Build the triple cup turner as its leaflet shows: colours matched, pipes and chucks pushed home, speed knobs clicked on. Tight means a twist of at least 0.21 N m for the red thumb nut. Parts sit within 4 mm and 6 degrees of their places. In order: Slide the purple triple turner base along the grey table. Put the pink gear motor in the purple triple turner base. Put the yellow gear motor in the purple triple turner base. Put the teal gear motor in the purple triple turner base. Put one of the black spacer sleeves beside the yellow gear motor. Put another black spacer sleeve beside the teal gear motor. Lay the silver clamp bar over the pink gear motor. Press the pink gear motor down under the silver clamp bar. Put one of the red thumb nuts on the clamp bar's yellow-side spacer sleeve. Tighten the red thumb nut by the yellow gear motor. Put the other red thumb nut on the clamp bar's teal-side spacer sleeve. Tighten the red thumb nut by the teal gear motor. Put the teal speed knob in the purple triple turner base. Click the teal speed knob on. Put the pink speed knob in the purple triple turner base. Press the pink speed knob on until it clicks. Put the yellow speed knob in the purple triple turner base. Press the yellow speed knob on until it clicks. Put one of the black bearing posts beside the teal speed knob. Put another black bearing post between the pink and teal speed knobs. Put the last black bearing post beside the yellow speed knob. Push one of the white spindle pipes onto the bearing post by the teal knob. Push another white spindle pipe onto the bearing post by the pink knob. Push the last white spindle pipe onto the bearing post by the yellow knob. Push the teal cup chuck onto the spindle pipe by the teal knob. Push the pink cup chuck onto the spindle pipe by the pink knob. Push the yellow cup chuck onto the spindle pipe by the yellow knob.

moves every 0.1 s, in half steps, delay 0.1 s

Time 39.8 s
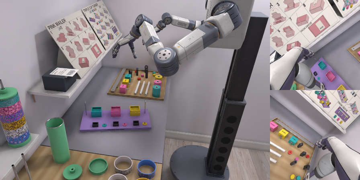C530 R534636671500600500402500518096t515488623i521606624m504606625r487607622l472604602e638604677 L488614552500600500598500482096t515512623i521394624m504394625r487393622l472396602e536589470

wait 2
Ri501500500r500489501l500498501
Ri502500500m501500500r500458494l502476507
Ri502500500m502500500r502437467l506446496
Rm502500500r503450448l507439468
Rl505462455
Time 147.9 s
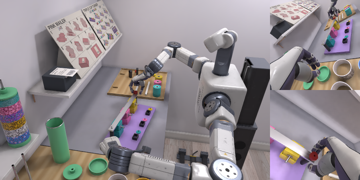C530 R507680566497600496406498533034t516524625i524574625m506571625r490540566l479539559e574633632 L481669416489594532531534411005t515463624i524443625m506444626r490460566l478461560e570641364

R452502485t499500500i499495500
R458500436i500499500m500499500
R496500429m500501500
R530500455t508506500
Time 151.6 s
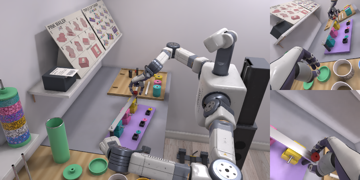C530 R507681565497600497406498533035t515523625i525575626m506572626r490540566l479539559e574634632 L481670416489594532532534411005t515463624i524443625m506444626r490460566l478461560e570641364

R453500487i499495499m500499500e463490476
R458500436i500499500 Le500500500
R496500429
R530498455t508506500m500501500
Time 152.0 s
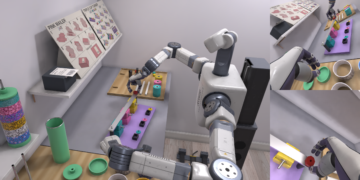C530 R501681562498600496406499533037t510517625i524570625m506570625r490540566l479539559e566631627 L481669416488594532531534411005t515463624i524443625m506444626r490460566l478461560e570641364

R551504518
R540500565t501501500
R506502573
R473502546m499494499
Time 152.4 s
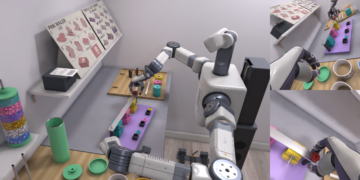C530 R507681565497600496406498533036t515523625i525575626m506573626r490540566l479539559e574632632 L481669416489594532532534411005t515463624i524443625m506444626r490460566l478461560e570641364

R453500484i498495499m500498500
R458500436i499499500
R496500429
R530500455m500501500
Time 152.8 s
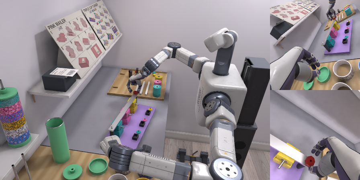C530 R501681561498600496406499533037t511518625i523570625m506570625r490540566l479539559e566633627 L481669416488594532531534411005t515463624i524443625m506444626r490460566l478461560e570641364

R549500519t503504499
R542500567t500501500e574498543
R507502575m499496499
R473502546i499496499m499494498
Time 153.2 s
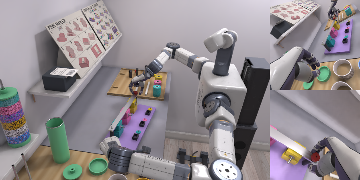C530 R507681565497600497406498533036t515523624i525576626m506573626r490540566l479539559e575633632 L481669416489594532532534411005t515463624i524443625m506444626r490460566l478461560e570641364

R452500482i499495499
R457500435i500499500m501500500
R496502429m501501501
R530500457t508506499
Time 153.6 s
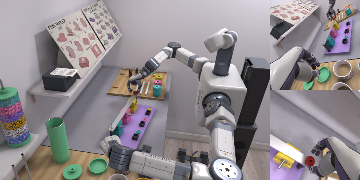C530 R501681561498600496406499533037t510517625i523570625m506570625r490540566l479539559e566633627 L481669416488594532531534411005t515463624i524443625m506444626r490460566l478461560e570641364

R549500519
R542500564t501501500e572500544
R506502573m499496499
R473502546m498493498
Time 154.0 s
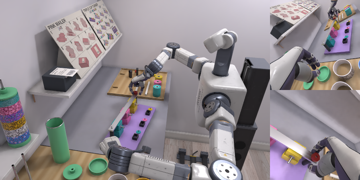C530 R507681564497600496406498533036t516523624i526576626m507574626r490540566l479539559e574633632 L481669416489594532532534411005t515463624i524443625m506444626r490460566l478461560e570641364

R453502487t499500500i499495499
R458500436i500499500m500500499
R494500427m500501500
R530498455t508506500e479492484
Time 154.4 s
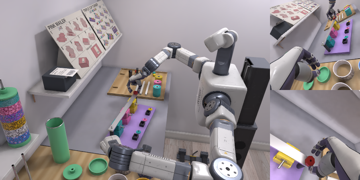C530 R501681562498600496406499533038t507517624i524570626m506570625r490540566l479539559e566633627 L481669417488594532531534411005t515463624i524443625m506444626r490460566l478461560e570641364

R548500518e536494522
R542498567t501501500
R507500575m500496499
R474504547m500493499
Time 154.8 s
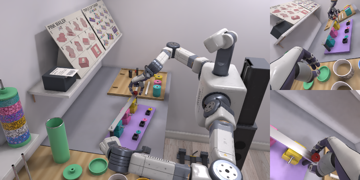C530 R507680564497600496406498533036t515523624i526575626m506573626r490540566l479539559e575633632 L481669416488594532532534411005t515463624i524443625m506444626r490460566l478461560e570641364

R453502484m500498500
R456500437
R487500446m500501500
R514498483t507506500e496492495
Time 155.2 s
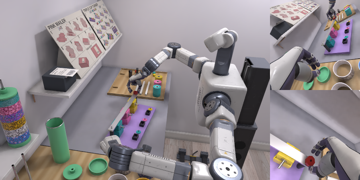C530 R501681562498600497406499533038t508516625i524570626m506570625r490540566l479539559e566633627 L481669416488594532531534411005t515463624i524443625m506444626r490460566l478461560e570641364

R525500515t505506500 Le500500500
R521498519t501502500
R507498512
Rt499499500
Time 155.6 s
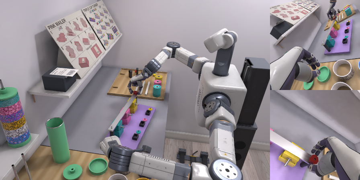C530 R504681563497600496406498533031t516524625i524570626m506571625r490540566l479539559e570632630 L481669416488594532531534411005t515463624i524443625m506444626r490460566l478461560e570641364

hold
hold
hold
Rt500506500i500494500m500495500
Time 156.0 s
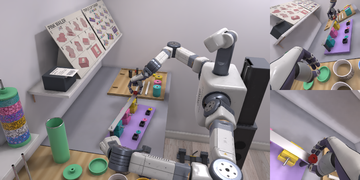C530 R504681563497600496406499533032t515523625i524570626m506571625r490540566l479539559e570632630 L481669416488594532531534411005t515463624i524443625m506444626r490460566l478461560e570641364

hold
Rt500506500i500493500m500495500
Rt500500499i500498500m500495500
Rm500495500
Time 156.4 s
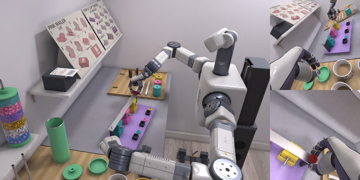C530 R504681563497600496406498533024t515526625i524565626m507565626r490540566l479539559e570632630 L481669416488594532531534411005t515463624i524443625m506444626r490460566l478461560e570641364

Rt501516495i499491497m499494497r500500499l500500499
Rt503532489i498484494m499489494r500500497l500500497
Rt504534488i497483494m499488494
Rt504529490i497485495m500489495r500500497l501500497
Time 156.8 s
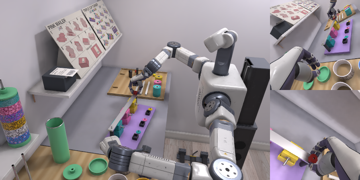C530 R504681563497600496406499533020t514528624i524564626m506564625r490540563l479539557e570632630 L481669416488594532531534411005t515463624i524443625m506444626r490460566l478461560e570641364

R499498498r500500497l501501498
R497498500500510500500l501501498
R499498498500526500500r500500497l500500498
R499498498500540500500
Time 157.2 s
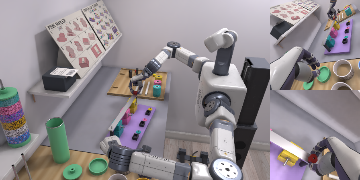C530 R504681563497600496408499539021t513528624i524563626m506564625r490540560l479540554e568632629 L481669416488594532531534411005t515463624i524443625m506444626r490460566l478461560e570641364

R499498498500546500500t506532487i497483494m499486494r500501497l500500498
R498498501500546500500t507536485i497482493m499484493l500501498
R498498501500546500500t509539482i497481492m499481491
R501498502502546499500t511539482r499501499l500501499
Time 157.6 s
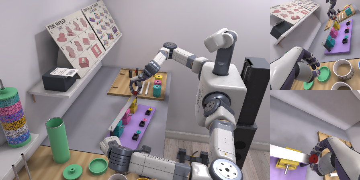C530 R503681563496600497423499564019t510529624i525561625m507565625r490541557l479541552e561632623 L481669416488594532531534411005t515463624i524443625m506444626r490460566l478461560e570641364

R501498502502546499500l500501499e463484468
R501498502503538500500i496483493r500501499e472472472
hold
R501498502500508500500t514538482i495483493r500502499
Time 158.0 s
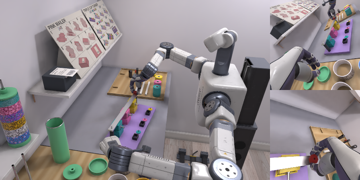C530 R503681563495600499440498580019t510529624i526561625m508566625r490542556l478542551e556629618 L481669416489594532531534411005t515463624i524443625m506444626r490460566l478461560e570641364

hold
hold
Rt511530488i497486495m498484493
Rt504511497i499495498m499495498
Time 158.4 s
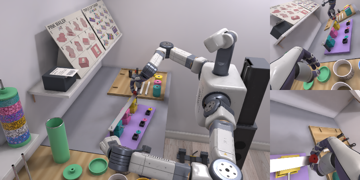C530 R503681563496600499441499581020t510529624i525562625m508565625r490543556l478542551e556628618 L481669416488594532531534411005t515463624i524443625m506444626r490460566l478461560e570641364

Rt499499500i500501500m500501500r500499500
Rt500497500i500503500m501503500
Rt500496500i500505500m501505500
Rt503493500i500509500m500508500r500500503l501498502
Rt504495500i499508500m499504500r500499504l501497503
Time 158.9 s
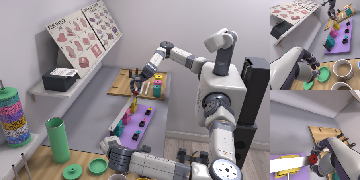C530 R504681563496600499441499581028t510524624i525566625m508570625r490542556l478542551e556628618 L481669416488594532531534411005t515463624i524443625m506444626r490460566l478461560e570641364

Rt504498500i499504500m498501500r500499507l500498505
R500500500500496500500
R501498502500476500500m499499500r500499504l500500503
R503498500500454500500t501501500r500499503
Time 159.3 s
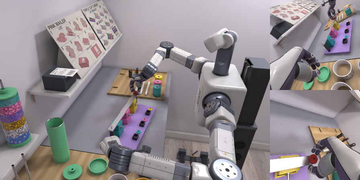C530 R504681563496600499440499580036t514521624i524572625m506573625r490541563l478539556e557628619 L481669416488594532531534411005t515463624i524443625m506444626r490460566l478461560e570641364

R503498500500440500500r500500502l501500502
R501498502501436502500r500500502e554498541
R501500502498440501500l500500502
R500500500498446501500
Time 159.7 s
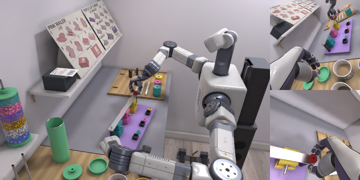C530 R504680563496600498414498552035t515522624i524572625m506572625r490540566l479539558e566629627 L481669416488594532531534411005t515463624i524443625m506444626r490460566l478461560e570641364

R500500500500466500500l500500501
R500500500500484500500
R500500500
hold
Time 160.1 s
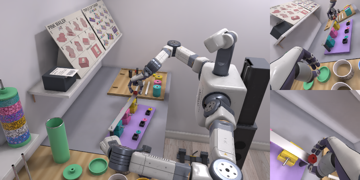C530 R504680563497600497406498533035t515522624i524572625m506572625r490540566l479539560e570630629 L481669416488594532531534411005t515463624i524443625m506444626r490460566l478461560e570641364

hold
Rt500504500i500495500m500495500
hold
Ri500495500m500495500
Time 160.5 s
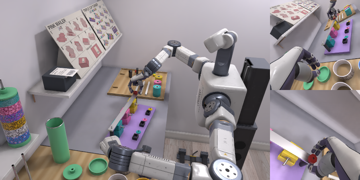C530 R504680563497600497406498534029t515525624i524568625m506568625r490540566l479539560e570630629 L481669416488594532531534411005t515463624i524443625m506444626r490460566l478461560e570641364

Rt500503501i500495500m500495500
Rt500503501i500495500m500495500
Rt500504500i499500500m500494500
Rt501507499i499496499m500496499
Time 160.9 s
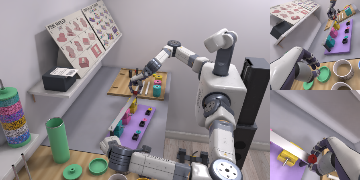C530 R504680563497600497406498534023t515527625i524566626m506564626r490540566l479539560e570630629 L481669416488594532531534411005t515463624i524443625m506444626r490460566l478461560e570641364

Rt502521493i498488496m500490495r500500497l500500498
Rt503528489i498484495m499487493l501500497
Rr500500497
Rt503527490i498484495m499486494r500500497l501501497
Rt503527490i498483495r500500497
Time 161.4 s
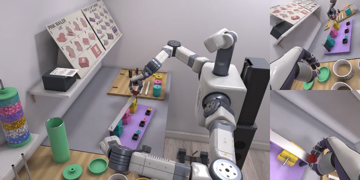C530 R504680563497600497406498534020t515529624i524565625m505563625r490540563l479539556e570630629 L481669416488594532531534411005t515463624i524443625m506444626r490460566l478461560e570641364

R500500500500510500500t503528490m500486494r500500497l500500498
R500500500500524500500t503529489r500500497l500500498
R502500499500538500500t504530488i497483494m500486494l500500498
R502500499500544500500t505531488i497483494m499485494r500501497l500501498
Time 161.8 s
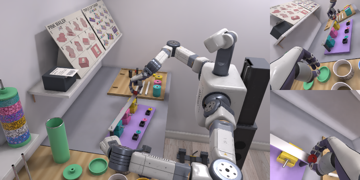C530 R504680563496600497411498545019t512529624i524564626m506563625r491540559l479540553e567629627 L481669416488594532531534411005t515463624i524443625m506444626r490460566l478461560e570641364

R500500500500546500500t507533486i497482493m499483492l500501498
R500500500502546499500t509536484i497481493m499481491e458490467
R501500502502548499500t511537483i496481492m499480490r499501499l500501499
R501500502502548499500t513537483i496482493m499480490e461486465
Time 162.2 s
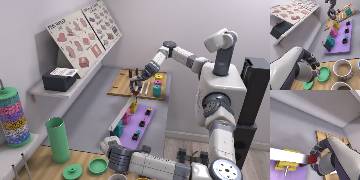C530 R504680563496600498428498569018t508530623i525562625m505564626r490541557l478541551e560628622 L481669416488594532531534411005t515463624i524443625m506444626r490460566l478461560e570641364

R501500502500538500500t514537483r499501499
R501500502500522500500
Re495492494
R501500502t516537483i495482493r500501499
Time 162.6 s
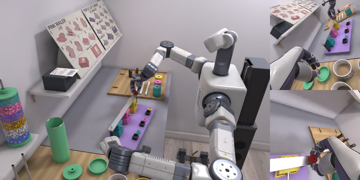C530 R504680563495600499441498580017t508530623i526562625m505564625r490542556l478542551e556627618 L481669416489594532531534411005t515463624i524443625m506444626r490460566l478461560e570641364

hold
hold
Rt513529489i497485495m500485493
Rt504510498i499495499m500495498
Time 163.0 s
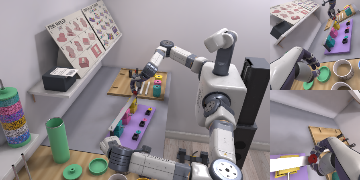C530 R504680563495600499440498580019t509529624i525563625m506564626r490542556l478542551e556626618 L481669416488594532531534411005t515463624i524443625m506444626r490460566l478461560e570641364

Rt500499500i500501500m500501500
R501500502t500497500i500503500m500503500
Rt500496500i500505500m500505500
Rt503492500i499509500m500509500r500499504l500500503
Rt505494501i499507500m500505500r500499503l500499503
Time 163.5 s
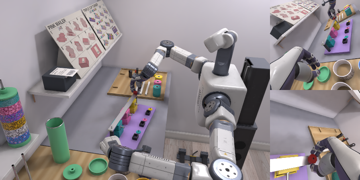C530 R504680563495600499441498581030t509524624i525569626m506570626r490542557l478542552e556626618 L481669416488594532531534411005t515463624i524443625m506444626r490460566l478461560e570641364

Ri499503500m501502500r500498507l501498506
R500500500500496500500t503500500r500500504
R500500500500476500500t502501500r500500503l500500503
R500502500500454500500r500500502l500500502
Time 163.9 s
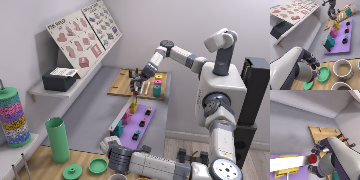C530 R504680563496600499437498578036t514521624i524572626m506572626r490541563l479540557e557626619 L481669416488594532531534411005t515463624i524443625m506444626r490460566l478461560e570641364

R500500503500440500500r500500502
R501500502500438500500r500500502
R500500500500440500500r500500502l501500501
R500500500500446500500e549504535
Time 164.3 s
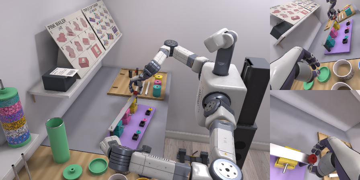C530 R504681563497600498412498548035t515521624i524572626m507572626r490541565l479540559e566628627 L481669416488594532531534411005t515463624i524443625m506444626r490460566l478461560e570641364

R500500500500464500500r500499501
hold
hold
hold
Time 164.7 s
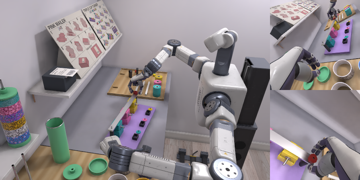C530 R504681563497600497406498533035t515521624i524572626m507572626r490540566l479540559e570628629 L481669416488594532531534411005t515463624i524443625m506444626r490460566l478461560e570641364

Rt500505500i500494500m500494500
hold
Rt500505500i500494500m500494500
Rt500505500m500494500
R500500500t500505500i500499500m500499500
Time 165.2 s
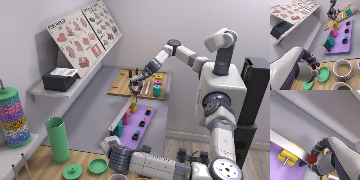C530 R504681563497600497406498534025t515526625i524567626m507567626r490540566l479540559e570628629 L481669416488594532531534411005t515463624i524443625m506444626r490460566l478461560e570641364

Rt501507498i499495499m500496498
Rt502521493i498488496m499489495r500500498l500500498
Rt504533485i497481493m499481491r500500497
Rt504536483i497479492m499480490r500500497l500500497
Rt504537483m499480491r500500497
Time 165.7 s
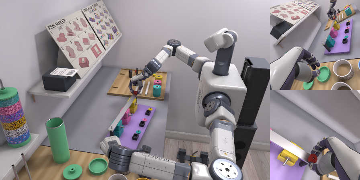C530 R504681563497600497406498534020t515529624i524565625m506565625r490540564l479540558e570628629 L481669416488594532531534411005t515463624i524443625m506444626r490460566l478461560e570641364

R500498500500504500500r500500497l501501498
R500498500500516500500r500500497l501501498
R500498500500532500500r500500497l500501498
R500500500500542500500
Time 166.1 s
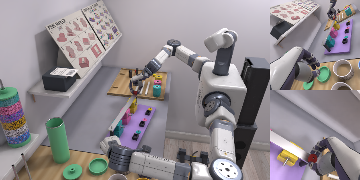C530 R504681563497600497408498539019t515530624i525564625m506564625r490540561l479541555e568628628 L481669416488594532531534411005t515463624i524443625m506444626r490460566l478461560e570641364

R500500500500546500500r500501497l500500498
R501500502500546500500e461488468
R501500502500546500500t510536484l500501498
R503498503500546500500
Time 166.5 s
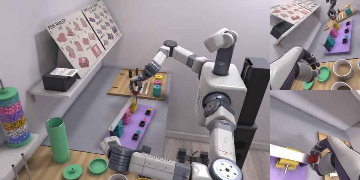C530 R504681563496600498423498564018t508530623i525562625m506565626r490541557l479541553e560626622 L481669416489594532532534411005t515463624i524443625m506444626r490460566l478461560e570641364

R504498505500544500500t514536483m499480490r500501499l500501499e470492473
R504498505500532500500
Rt517536484i495482493r499501499l500500499
hold
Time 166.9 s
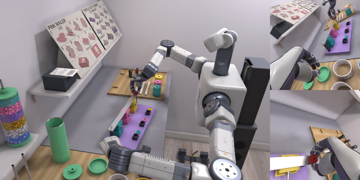C530 R504681563495600499440498580017t506531623i525562625m506564625r490541556l478542551e556626618 L481669416489594532531534411005t515463624i524443625m506444626r490460566l478461560e570641364

Rt518536483r500502499
hold
Rt510519494i498490497m499490496r500501500
Rt499500500i500499500m500500501r500499500
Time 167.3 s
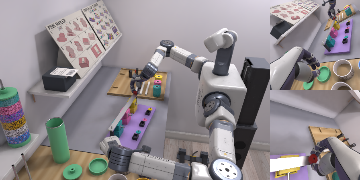C530 R504681563495600499440498580018t507531623i524563625m506564625r490543556l478542551e556626618 L481669416488594532531534411005t515463624i524443625m506444626r490460566l478461560e570641364

Rt499498500i500502500m500502500
R501500502t500496500i500504500m500504500
Rt502491500i500509500m500509499r500499502l500499501
Rt506492501i499509500m500506500r500499504l500499503
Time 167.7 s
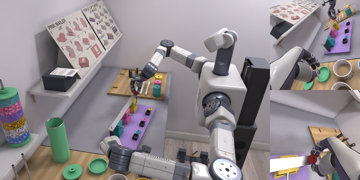C530 R504681563495600499441498581025t507527623i525566625m506567625r490542556l478542551e556626618 L481669416488594532531534411005t515463624i524443625m506444626r490460566l478461560e570641364

Rt506496501i499504500l501498506
Rt505500501r500499506
R500500500499488498500t503501500l500500502
R500500500500466497500t502501500r500499504l500500502e525492521
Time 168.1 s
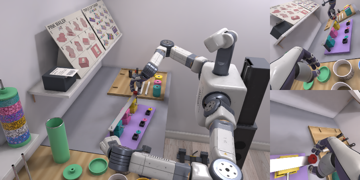C530 R504681563495600499441498581036t513521624i524572625m506572625r490540562l478540556e557626619 L481669416488594532531534411005t515463624i524443625m506444626r490460566l478461560e570641364

R501500502502446499500
R500498503500438500500r500500502
R501500502500438500500l501500502
R498500501498442501500
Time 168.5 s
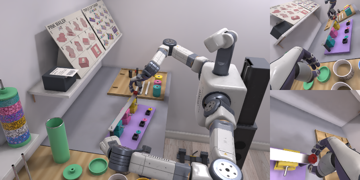C530 R504681563497600498418499557035t514522624i524572625m506572625r490540565l478540558e565626625 L481669416488594532531534411005t515463624i524443625m506444626r490460566l478461560e570641364

R500500500498454501500r500500501
hold
R500500500500492500500
R500500500
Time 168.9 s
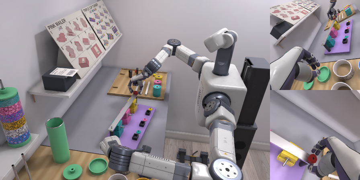C530 R504680563497600497406499534035t514522624i524572625m506572625r490540566l479540559e570627629 L481669416488594532531534411005t515463624i524443625m506444626r490460566l478461560e570641364

hold
Rt501505500i500495500m500495500
hold
Rt500505500i500495500m500495500
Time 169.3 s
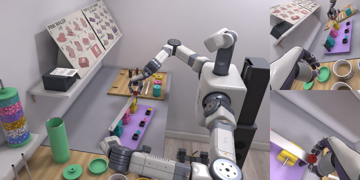C530 R504680563498600497406499534028t515525624i524568625m506568625r490540566l479540559e570627629 L481669416488594532531534411005t515463624i524443625m506444626r490460566l478461560e570641364

Rt500504500i500495500m500495500
Rt500499500i500499500m500495500
Rt500501500i500499500m500499500
Rt501515496i499492498m500494497r500500499l500500499
Rt503527491i498486496m499489495r500500497l500500497
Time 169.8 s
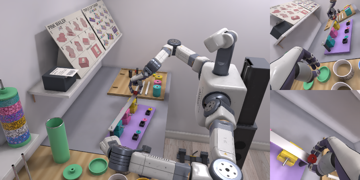C530 R504680564498600497406499534023t515527624i524566626m506565626r490540566l479540559e570627629 L481669416488594532531534411005t515463624i524443625m506444626r490460566l478461560e570641364

Rt502524492i498488496
Rt502527490i498486495m499488494r500500497
R500500500500502500500m500488495r500500497l501501498
R500500500500516500500l501501498e487490490
